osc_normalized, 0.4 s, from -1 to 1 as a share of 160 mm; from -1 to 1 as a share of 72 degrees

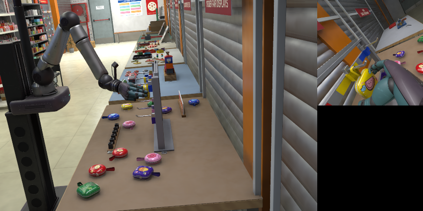R 622 -240 231, 97 -1 -26, -1 -100 1, 80, tips 15 -1 125, 24 93 126, 6 94 125, -10 41 62, -21 39 57. Base. Camera 702 -1714 617, -1 95 -30, 100 -1 -9

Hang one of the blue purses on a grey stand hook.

[-0.037, 0.000, 0.001, 0.000, 0.000, 0.000, -0.67, 0.000, 0.000, 0.000, 0.000, 0.000, 0.000, 0.000, 0.000, 0.000, 0.001, 0.000, 0.019, -0.003, 0.000, 0.007, 0.000, 0.000, 0.000]
